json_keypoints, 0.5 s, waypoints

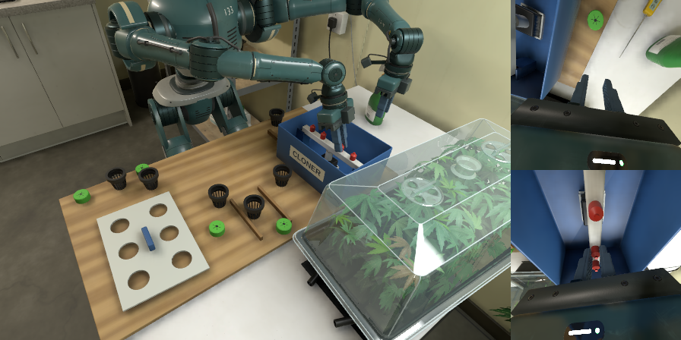R 542 177 123, 34 10 -94, -28 96 0, 15. L 517 359 164, -2 1 -100, -28 96 2, 28. Base. Camera 1003 -400 681, -61 39 -68, 53 85 1
{"right": {"points": [501.3, 165.2, 235.1, 546.9, 160.5, 122.9, 537.0, 194.0, 122.8]}, "left": {"points": [518.9, 357.9, 284.3, 510.1, 382.1, 164.7, 523.4, 336.3, 164.0]}, "base": [0.0, 0.0, 0.000]}

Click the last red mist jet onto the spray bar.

{"right": {"points": [501.4, 165.2, 229.1, 544.8, 167.7, 116.8, 539.1, 186.8, 116.9]}, "left": {"points": [518.8, 357.9, 284.0, 510.0, 382.1, 164.4, 523.3, 336.3, 163.6]}, "base": [0.0, -0.1, 0.000]}
